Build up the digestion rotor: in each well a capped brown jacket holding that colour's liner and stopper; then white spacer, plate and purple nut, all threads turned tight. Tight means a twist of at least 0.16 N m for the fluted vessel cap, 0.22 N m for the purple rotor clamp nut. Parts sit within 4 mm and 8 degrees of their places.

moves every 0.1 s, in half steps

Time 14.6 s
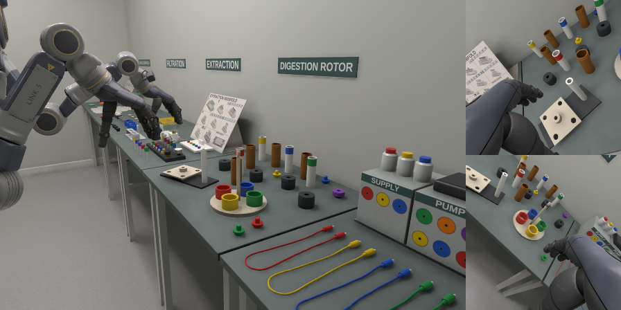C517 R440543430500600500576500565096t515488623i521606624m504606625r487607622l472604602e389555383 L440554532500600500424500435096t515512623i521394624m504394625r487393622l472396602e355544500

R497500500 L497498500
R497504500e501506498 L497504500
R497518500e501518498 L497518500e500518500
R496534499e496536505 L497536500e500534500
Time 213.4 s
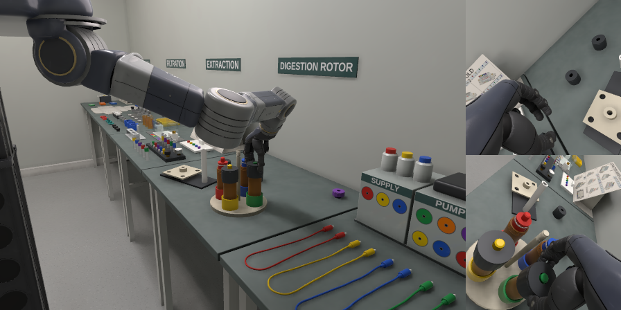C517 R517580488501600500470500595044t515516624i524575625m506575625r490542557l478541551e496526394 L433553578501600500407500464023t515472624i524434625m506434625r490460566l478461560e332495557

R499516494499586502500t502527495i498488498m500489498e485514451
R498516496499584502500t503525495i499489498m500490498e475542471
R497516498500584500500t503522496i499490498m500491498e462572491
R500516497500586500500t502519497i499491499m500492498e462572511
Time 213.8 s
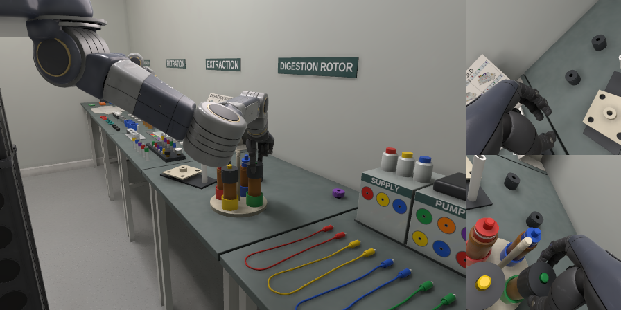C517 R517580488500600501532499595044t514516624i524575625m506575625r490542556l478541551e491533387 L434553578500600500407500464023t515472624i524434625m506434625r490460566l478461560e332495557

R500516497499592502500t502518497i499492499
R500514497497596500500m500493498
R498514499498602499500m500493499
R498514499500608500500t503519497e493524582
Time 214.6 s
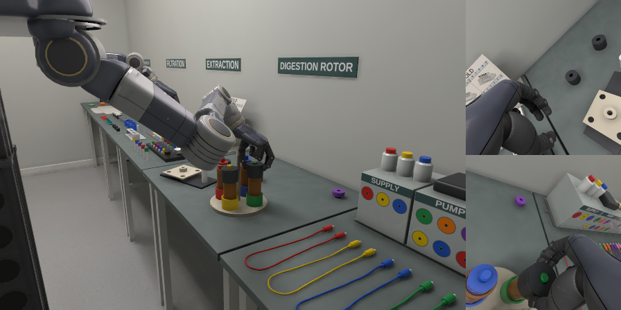C517 R517580488500600500598500479045t513516624i524575625m506576625r490542556l478541551e487542415 L434553579500600500407500464023t515472624i524434625m506434625r490460566l478461560e332495557

R498500496500510500500t500498500i500501500m500501500
Rt500497500i500503500m500503500
R498502496499472502500t500497500i500504500m500504500
R498500499499426502500t501496500i500506500m500506500r500499502l500499501
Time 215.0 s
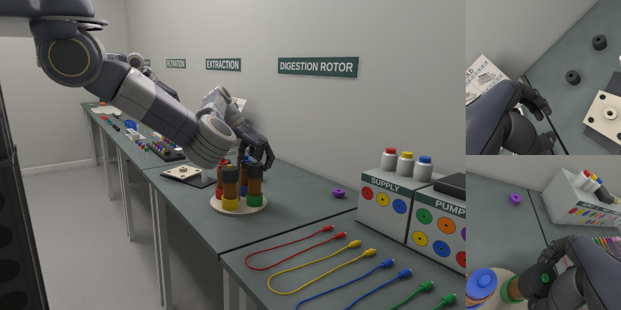C517 R517580488500600500599500483051t513512624i524578625m506579625r490542556l478541551e487542414 L434553578500600500407500464023t515472624i524434625m506434625r490460566l478461560e332495557

R500498497500398500500t502498500r500499504l500499503e506498402
R499498494501390498500t502500500l501497504
R499498494502394501500r500499506l501499505e503480410
R500498497502400501500
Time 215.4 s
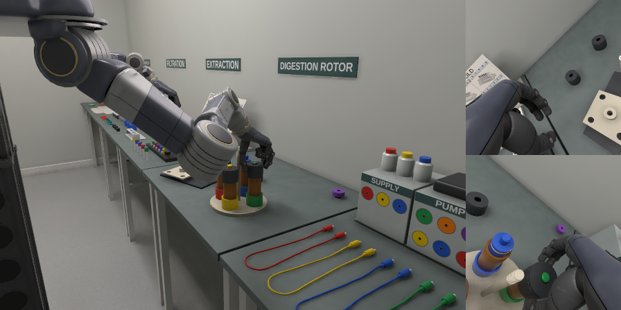C517 R517580487500600499587500549057t514510624i524582625m506583625r490541560l479539555e488541394 L434553578500600500407500464023t515472624i524434625m506434625r490460566l478461560e332495557

R500500497502404501500r500499505l500500502
R500500497502410501500r500500502l500500502
R501498498503414500500r500500502e518466489
R501498498503414500500l500500502e522464504
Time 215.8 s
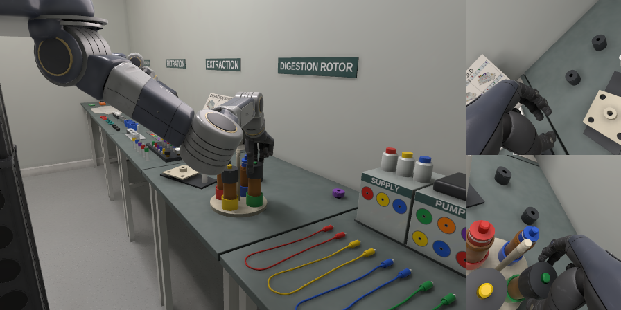C517 R517580487500600499527501596057t515511624i524583625m506583625r490540565l478539558e491534387 L434553578500600500407500464023t515472624i524434625m506434625r490460566l478461560e332495557

R502498497500416500500
R502496497500414500500t500506500i500495500m500496500
R498498499502406501500
R497498500502404501500i500495500m500496500
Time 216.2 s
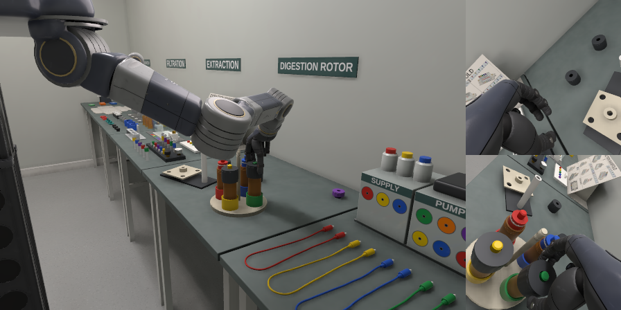C517 R517580487500600499462501593050t515515624i524579625m506580625r490540566l478539560e495530396 L434553578500600500407500464023t515472624i524434625m506434625r490460566l478461560e332495557

R497496500503438500500t500504500i500496500m500496500e515476559
R498498499503478500500t500499500i499500500m500496500
R499506494500496500500t501507500i499497500m500498500r500500499
R498514496500506500500t502524495i499489498m500491498r500500497l501501498
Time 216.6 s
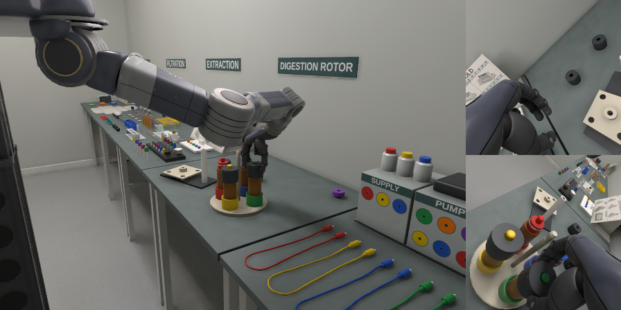C517 R517580488500600501438499578047t515515624i523578625m506577625r490540566l478539560e497527404 L434553578500600500407500464023t515472624i524434625m506434625r490460566l478461560e331495557

R500512497498544499500t503538488i499482496m500485495
R500510497498584499500t503538488i498481496m500484495r500500497l501501497
R500510497498598499500t503533491i498483497m500486496r500500497e480520424
R498510496500596500500t503529493i498485498m500487497r500500497l500500498e474530445
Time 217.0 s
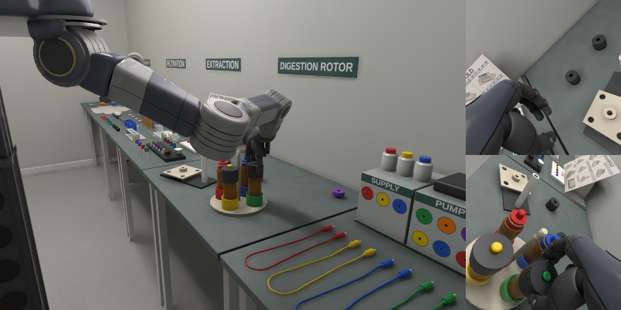C517 R517581487500600499483501598043t514518624i524576625m506577624r490540562l479540556e494530392 L433553578500600500407500464023t515472624i524434625m506434625r490460566l478461560e332495557

R497510498500594500500t503524495i498488498m500490498r500500497l500500498e458564473
R498508499500594500500t503518497i498492499m500493499r500500497l500500498e450582500
R500508500500596500500t503513498i498494499m500496499l500501498e458566516
R500508500500598500500t503510499i499496500m500497500r500501497l500501498e471544531
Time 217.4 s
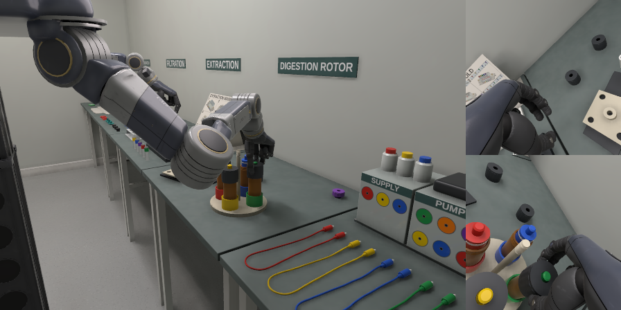C517 R517581487500600500550500587045t514517624i524577625m506577624r490540559l479540554e485544390 L434553578500600500407500464023t515472624i524434625m506434625r490460566l478461560e332495557

R498508499501602498500t503511499i499495500l500501498e483532550
R498506499500606497500t503517497i499492499m500494499l500501498e491524568
R500506500500610500500t503522495i499489498m500491498r499501499
R500506500500612500500t503523495
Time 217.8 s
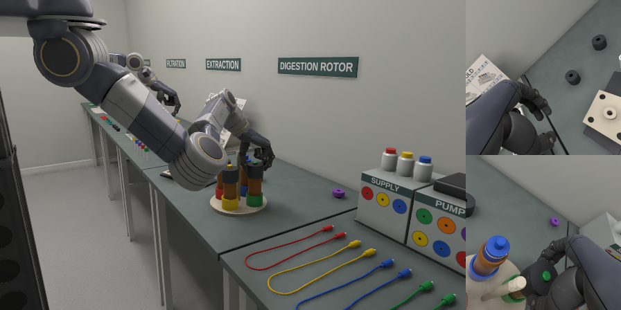C517 R517581487500600500593500537045t514517624i524577625m506577625r490541557l478542552e483549404 L434553578500600500407500464023t515472624i524434625m506434625r490460566l478461560e332495557

R498504499498608499500t503520496e498490602
R498498499500572497500t501507500i499496500m500497500r501500500
R500492497t500499500i500501500m500501500
R501492496500506500500t500498500i500502500m500502500
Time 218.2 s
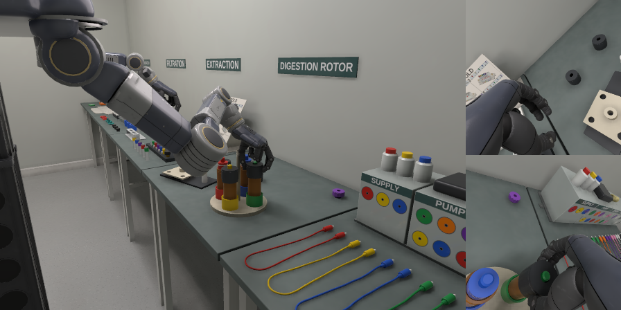C517 R517581488500600500597500476046t514516624i524577625m506577625r490542556l478542551e482547418 L434553579500600500407500464023t515472624i524434625m506434625r490460566l478461560e332495557

R501494496500496500500t500497500i500503500m500503500
R500496497500458500500t500496500i500504500m500504500
R500498497500416500500t501496500m500504500r500498503l500499501e503508420
R498500496500396500500m500502500r499499506l501497503
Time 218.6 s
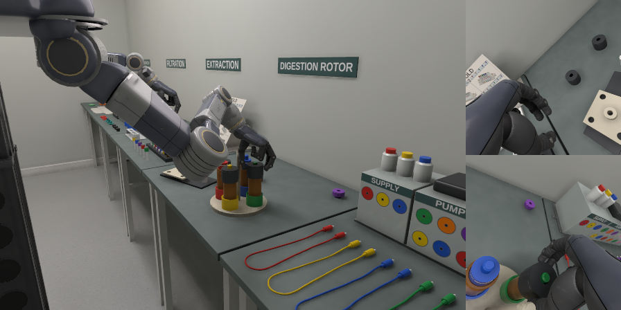C517 R517580488500600499600500507055t514512624i524582625m506582625r491541557l478542551e483548409 L434553579500600500407500464023t515472624i524434625m506434625r490460566l478461560e332495557

R498500496502390501500l501498506e501498406
R498500499502392501500r500500503
R498498499503398500500r500500502l500500503
R498498499502402501500r500500502l500500502e517466455
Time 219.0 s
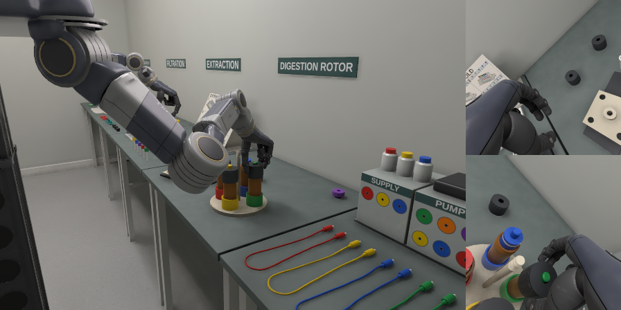C517 R517580487500600499565501576057t515511624i524582625m506583625r490540563l479540557e484546393 L434553578500600500407500464023t515472624i524434625m506434625r490460566l478461560e332495557

R501498498502406501500r500500502l500500502
R502498497502408501500r500500502
R501498498502408501500r500500502
R500498500502406501500t500504500i499496500m500497500
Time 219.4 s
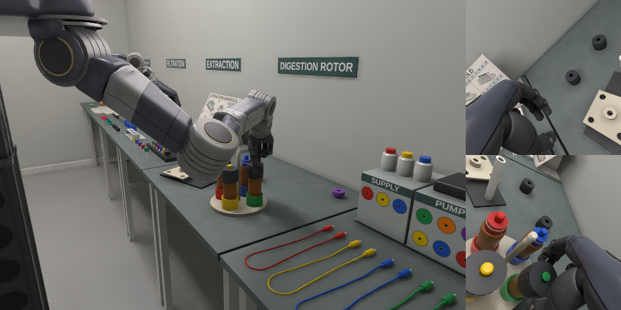C517 R517580487500600499501501600057t515510624i524582625m506583625r490540565l479539559e489538391 L434553578500600500407500464023t515472624i524434625m506434625r490460566l478461560e332495557

R498498499502400501500t500505500i499495500m500495500
R498496499502398501500t500505500i500495500
R497496500503432500500t500505500i500496500m500496500
R497496500503474500500t499500500i500499500m500501500
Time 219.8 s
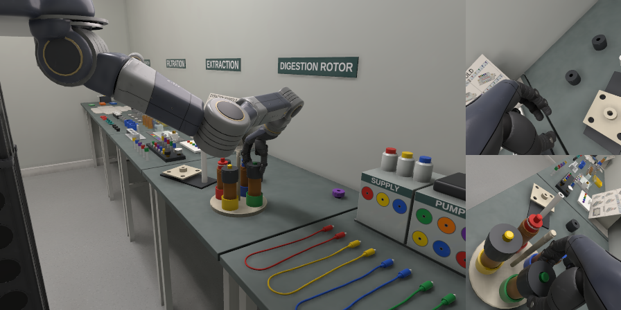C517 R517580488500600500440500580048t515515624i524578626m506577625r490540566l479540559e494532405 L434553579500600500407500464023t515472624i524434625m506434625r490460566l478461560e332495557

Rt501514498i499493499m500495499r500500499l500500499
Rt502530493i499486497m500488497r500500497l500500498
Rt504540487i498479495m500482494l501500497
Rt503536489i498481496m500484495r500500497
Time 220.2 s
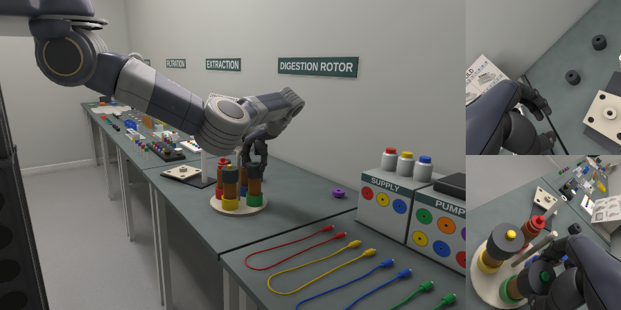C517 R517580488500600500438499578044t515518624i524577625m506576625r490540563l479540557e494532405 L434553578500600500407500464023t515472624i524434625m506434625r490460566l478461560e331495557

Rt503534490i498480496m500483495r500500497l501501498
R500502497t503527493i499484497m500487497r500500497l500500498
R498510496t502522495i499487498m500489498r500500497l500500498
R498514496500520500500t502517497i499490499m499492499r500500497l500500498e496510482
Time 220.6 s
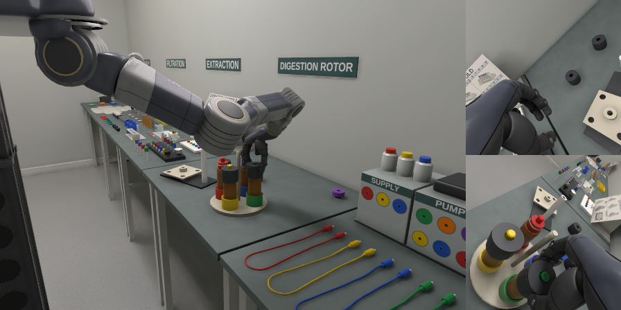C517 R517580488500600501438499579044t515517624i524577625m507576625r490540560l479540554e494532405 L434553578500600500407500464023t515472624i524434625m506434625r490460566l478461560e332495557

R498514496498564499500t502513498i499493499m499495499l500501498e485526444
R499514494497596500500t502511499m500496500r500501498l500501498
R498514496499604502500l500501498e455560443
R497512498500602500500t503517498i499492499m500494499e442576474
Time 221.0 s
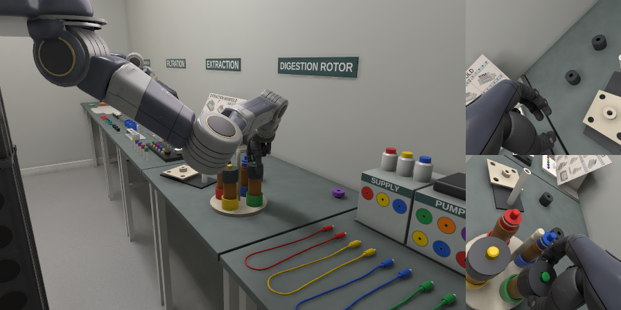C517 R517581487500600500484500599045t514516624i524576625m506576625r490541558l479541552e489539393 L433553578500600500407500464023t515472624i524434625m506434625r490460566l478461560e332495557

R497510498500600500500t504522496i498490499m500491498r499501499e446568492
R498510499500600500500t505524495i498489498
R498510499500602500500r500501499
R497510500500604500500t505522496r500502499
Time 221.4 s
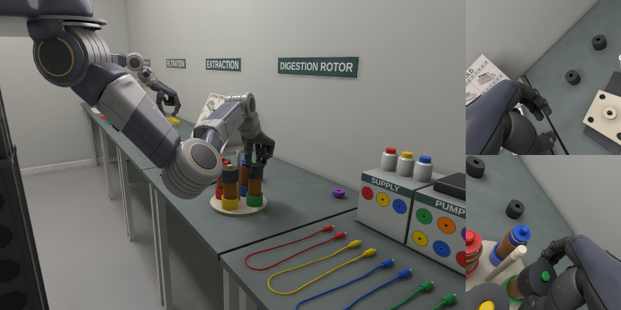C517 R517581487500600500555500584044t514516624i524576625m506575625r490542557l478541551e480551394 L434553578500600500407500464023t515472624i524434625m506434625r490460566l478461560e332495557

R498510499500608500500
R498510499498610499500e498506579
R498510499498612499500e505492589
R498508499498610499500t503518497i499491499m500493498e504486598
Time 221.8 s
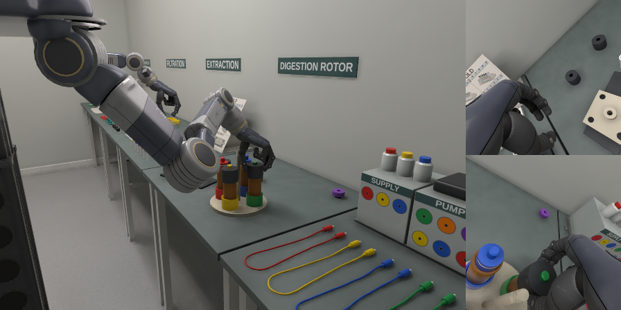C517 R517581487500600500600500509044t515516624i524576625m506575625r490543556l478541551e479552410 L433553578500600500407500464023t515472624i524434625m506434625r490460566l478461560e332495557

R497502498498576499500t501507499i500496499m500497499e501486571
R498498499498532499500t500499500i500501500m500501500
R500496497t500498500i500502500m500502500
R499496494500498500500t500497500i500503500m500503500
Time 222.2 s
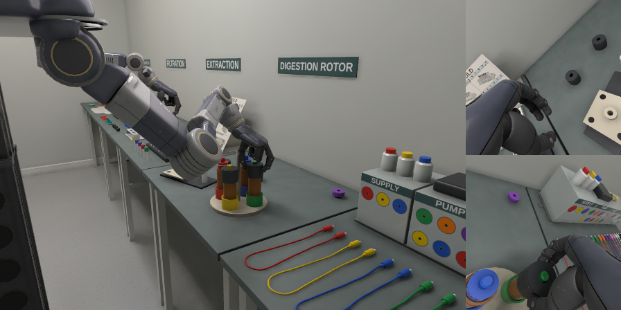C517 R517581488500600499597500475048t515514624i524578625m506577625r490543556l478541551e479550419 L434553579500600500407500464023t515472624i524434625m506434625r490460566l478461560e332495557

R498498496500462500500t500497500i500504500m500504500
R500500497500420500500t500496500i500504500m500505500r500498503l500500502
R500498497502396501500t500498500r500499503l500499503e497514408
R500498497502390501500r500498506l501498506
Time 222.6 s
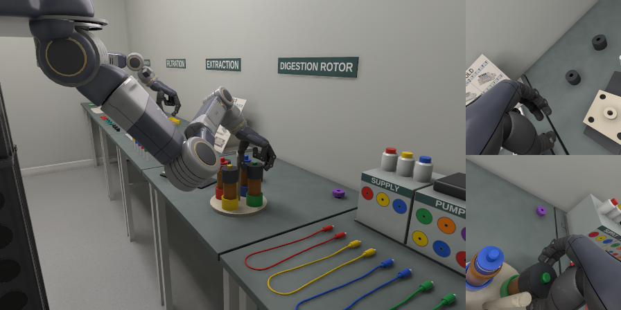C517 R517580488500600499597501525056t515511624i524582625m506582625r490542558l478541553e479553407 L434553579500600500407500464023t515472624i524434625m506434625r490460566l478461560e332495557

R498500496503392500500r500500504e502492421
R500500497503394500500r500500502l500500503
R500498497502396501500r500500502l500500502
R500498497502398501500r500500502l500500502
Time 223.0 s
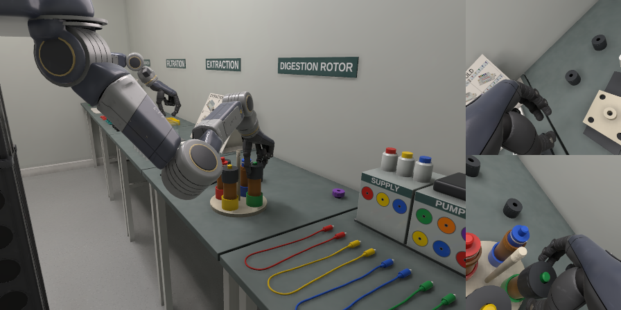C517 R517581487500600499558500582057t515511624i524583625m506583625r490541562l478540557e481549393 L434553578500600500407500464023t515472624i524434625m506434625r490460566l478461560e332495557

R501498498502398501500
R501498498502400501500r500500502
R500498500502398501500t500506500i500495500m500496500r500499502
R498498499502394501500
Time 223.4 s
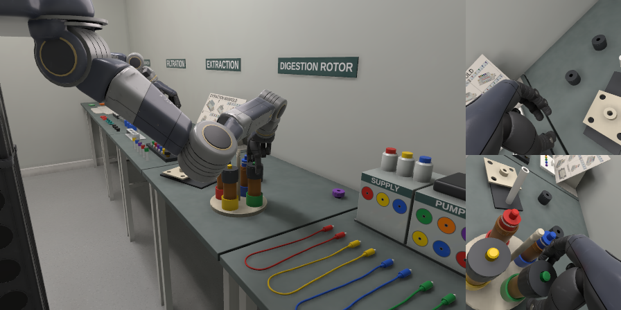C517 R517581487500600499476501597055t515512624i524582625m506582625r490541565l478539559e489540397 L434553578500600500407500464023t515472624i524434625m506434625r490460566l478461560e332495557

R498494499503408500500i500495500m500495500
R497494500503448500500t500504500i500496500m500496500
R498500499i500498500m500499500
R498508496t502519497i499491499m500493498r500500498l501500499
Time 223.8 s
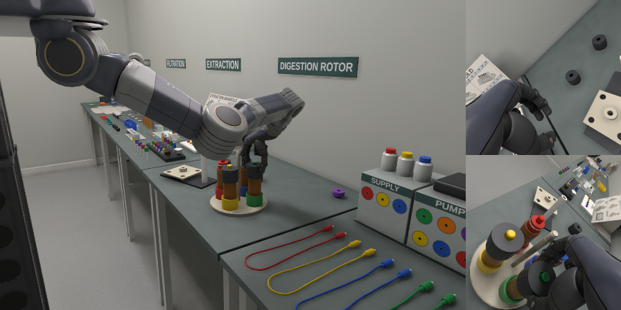C517 R517580488500600500438500578047t515515624i524578625m506577625r490540566l478539559e493534407 L434553579500600500407500464023t515472624i524434625m506434625r490460566l478461560e332495557

R499514494500518500500t503534491i498484497m500486496r500500497l501500497e495510484
R499514494498560499500t504539487i498480496m500483495r500500497e481530448
R498512496498594499500t504536489i498482496m499485496r500500497l501500497e466548429
R497512498500604500500t504534490i498481496m499484496r500500497e451564445
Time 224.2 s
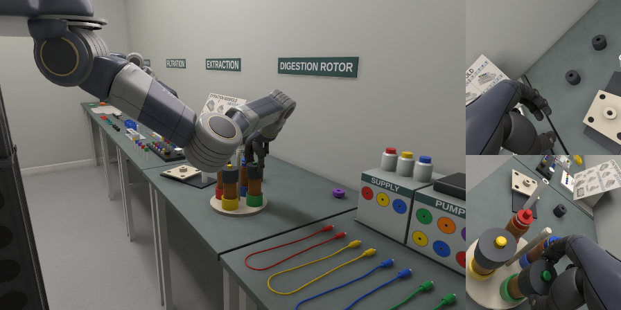C517 R517581487500600500472500596043t514518624i524577625m506576624r490540562l479539556e489540397 L433553578500600500407500464023t515472624i524434625m506434625r490460566l478461560e332495557

R498510499500604500500t504530492i498483497m500486497r500500497l500500498e446564469
R498510499500602500500t505525494i498486498m500489498r500500497l500500498
R498510499500602500500t504518497i499490499m500492499l500500498
R498510499500604500500t504514498i499492499m500494499r500501497l500501498
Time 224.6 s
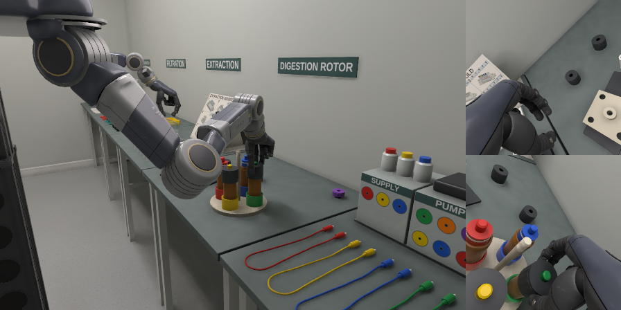C517 R517581487500600500546500589044t514517624i524577625m506576624r490540559l479540553e480551394 L434553578500600500407500464023t515472624i524434625m506434625r490460566l478461560e332495557

R498508499500606500500t503512499i499493500m500495500
R498508499500610500500l500501499
R498508499500612500500t503517497i499491499m500494499r499501499l500501499e499504577
R498508499498612499500t503520496i499491498m500493498e509490587
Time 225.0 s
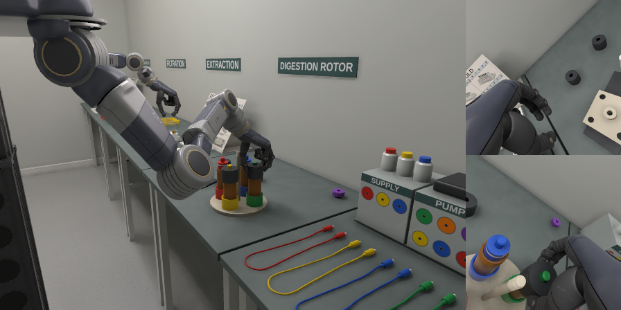C517 R517581487500600500592500539045t514516624i524577626m506576625r490541557l479541552e476555406 L434553578500600500407500464023t515472624i524434625m506434625r490460566l478461560e332495557

R498508499498610499500t503517497i499492499m500494499e508482596
R497502500500576497500t501507500i499497500m500498500
R498496499501532498500t500499500i500501500m500501500r501499500
R500494497t501498500i500502500m500502500
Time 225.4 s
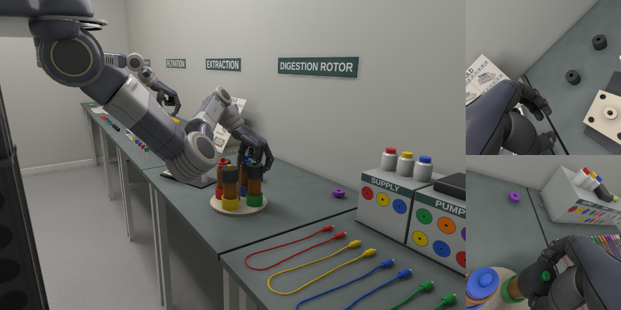C517 R517581487500600500597500475047t513515624i524577625m506577625r490541556l478541551e477552419 L434553579500600500407500464023t515472624i524434625m506434625r490460566l478461560e332495557

R500496497500498500500t501497500i500503500m500503500
R500496497500462500500t501496500i500504500m500504500
R500498497500418500500t501496500i500504500m500504500r500499502l500500502
R500498497500396500500t501498500r499501505l500499503e495514411
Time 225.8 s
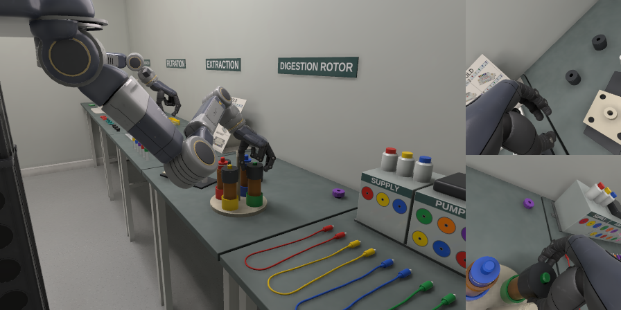C517 R517581488500600499600500505055t514511624i524582625m506581625r491540557l478541552e477554412 L434553579500600500407500464023t515472624i524434625m506434625r490460566l478461560e332495557

R500498497500392500500r499500505l501497504
R500500497502392501500m500501500l501498505e502494424
R498500499502392501500r500500502
R500498497503396500500r500500502l500500503
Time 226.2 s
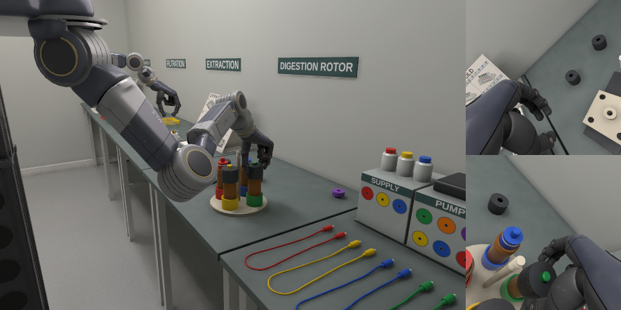C517 R517581487500600499565501576057t515510624i524583625m506583625r490540562l479539557e478553396 L434553578500600500407500464023t515472624i524434625m506434625r490460566l478461560e332495557

R500498497503398500500r500500502
R500498497502400501500r500500502l500500502
R501498498502400501500r500500502
R501498498502398501500t500505500i500495500m500495500
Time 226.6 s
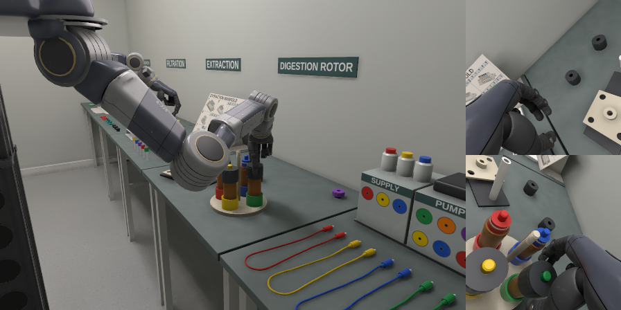C517 R517581487500600499495501600057t515510624i524583625m506583625r490541565l479539560e485545395 L434553578500600500407500464023t515472624i524434625m506434625r490460566l478461560e332495557

R501496498502394501500
R500494500502408501500t500505500i500495500
R497496500502448501500t500504500i500495500m500496500
R497498498t500499500i499500500
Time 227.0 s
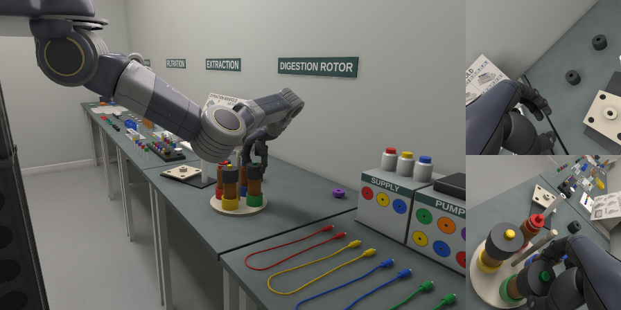C517 R517581488500600500438500579048t515515624i524578626m506577625r490540566l479539560e492536407 L434553579500600500407500464023t515472624i524434625m506434625r490460566l478461560e332495557

Rt501512498i499495499m500496499r500500499l500500499
Rt502528494i499488498m500490497r500500497l501500497
Rt504541487i499480495m500483494
Rt503535490i498482496m500484495r500500497l501501497
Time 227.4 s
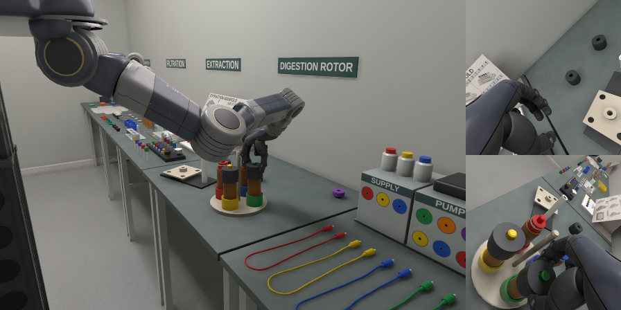C517 R517581487500600500438500578044t515518624i524577625m506576625r490540563l479539557e492536407 L434553578500600500407500464023t515472624i524434625m506434625r490460566l478461560e331495557

R498506499t503532491i498481496r500500497l501501497
R498512499501504498500t502529493i498484498m499486497e500502497
R498514496500538500500t502524495i499487498m499489498r500500497l500500498e488522466
R499514494498580499500t502519497i499490499m500492499l500500498e470546437
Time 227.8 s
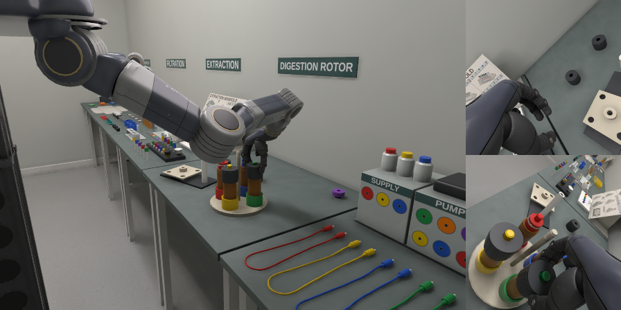C517 R517581488500600500447500585044t514517624i524577625m506575625r490540560l479540554e491537404 L433553578500600500407500464023t515472624i524434625m506434625r490460566l478461560e332495557

R498514496500600500500t502514498i499492499m500494499r500501497l500500498e458556433
R498514496500604500500t503511498i499494499m500496499l500501498e455550446
R497514498500602500500t503510499i499495500r500501498
R497512498502598501500t503513498i499494499m500495499r500501499
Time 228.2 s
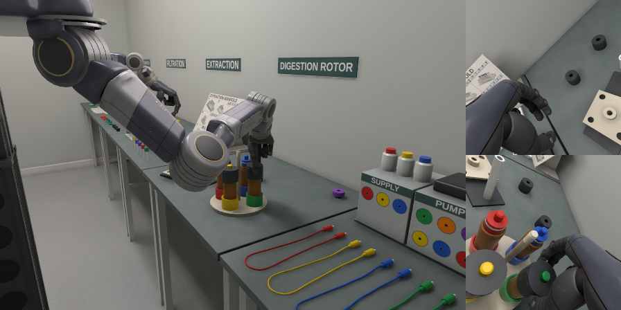C517 R517581487501600500519500598045t514516624i524576625m506575624r490541557l479541552e483547393 L434553578500600500407500464023t515472624i524434625m506434625r490460566l478461560e332495557

R496510499502598501500t503521497i499490499m500492499r499502499l500501499
R497510500500602500500t504526495i499487498m500489498
R497510500499606502500t504527494
R497510500500610500500t505525495i498488498e492512570
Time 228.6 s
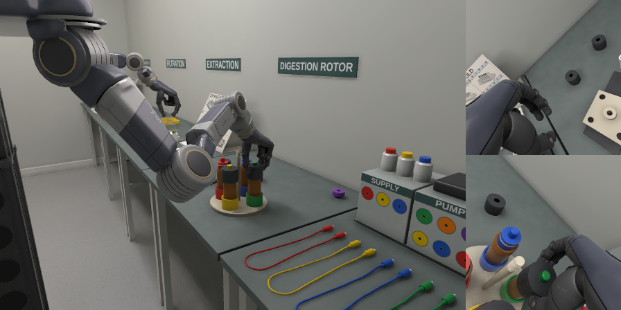C517 R517581487500600500581500559044t514516624i524576625m506575625r490543556l478542551e477554399 L434553578500600500407500464023t515472624i524434625m506434625r490460566l478461560e332495557

R498510499498612499500t505523496i498489498m499491498e503500582
R498510499498612499500t505522496i499490498e504490594
R498508499500600500500t503514498i499493499m500494499e502484590
R498502499500558500500t500504500i500498500m501499500
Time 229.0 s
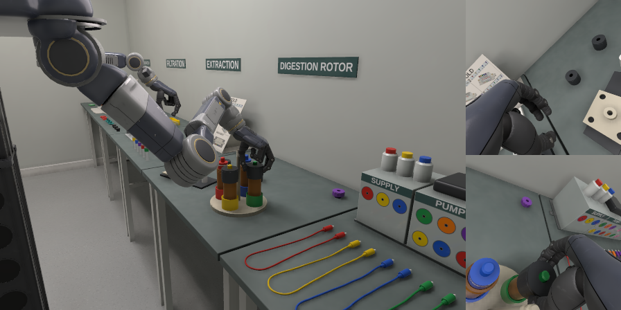C517 R517581488500600500600500492044t514516624i524576625m506575625r490543556l478542551e478552417 L433553578500600500407500464023t515472624i524434625m506434625r490460566l478461560e332495557

R497496498t500499500i500501500m501501500
Rt500498500i500502500m500502500
R500498497501488498500t501497500i500503500m500503500
R500498497500446500500t501496500i500505500m500506500r500500501l500500501
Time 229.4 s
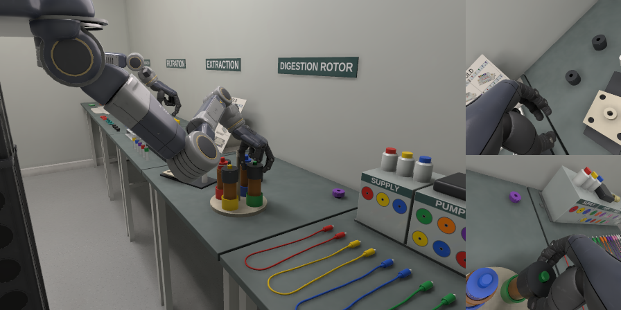C517 R517581488500600500598500479050t513513624i524578625m506578625r490543556l478542551e478552418 L434553578500600500407500464023t515472624i524434625m506434625r490460566l478461560e332495557

R498500496500408500500r500498503l500500503e499514419
R498500496500392500500r500499503l500499503
R498498496500390500500t501500500r500498506l501498505
R500498497503392500500r500500504l501498504e506490429
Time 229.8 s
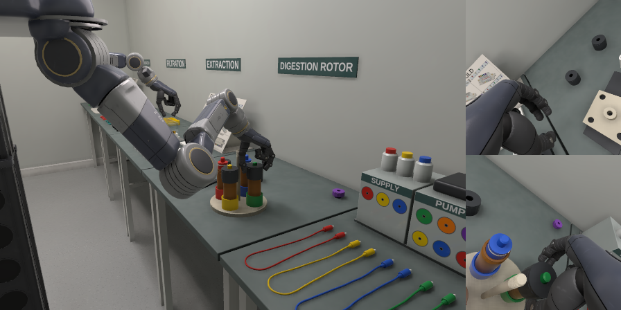C517 R517581487500600499586501551057t514510624i524582625m506582625r490541560l478540555e477554401 L434553578500600500407500464023t515472624i524434625m506434625r490460566l478461560e332495557

R498498499503394500500r500500504l500500503
R501498498502396501500r500500502l500500502
R502498497502398501500r500500502
R502498497502400501500
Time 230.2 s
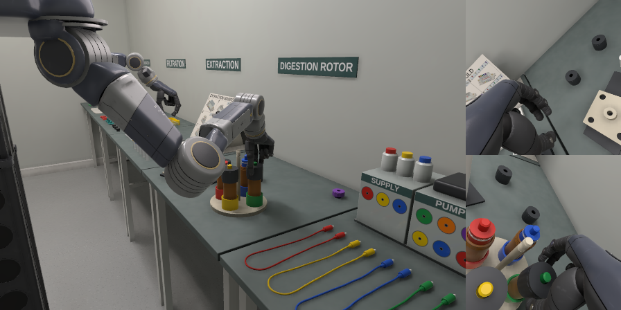C517 R517581487500600499525501597057t515511624i524582625m506582625r490541564l478540558e483548393 L434553578500600500407500464023t515472624i524434625m506434625r490460566l478461560e332495557

R500498497502400501500t500502500i500498500m500499500r500499502l501500501
R498498499502396501500t500506500i500495500m500495500
R500496500502394501500
R500494500503424500500t500505500i500495500m500496500
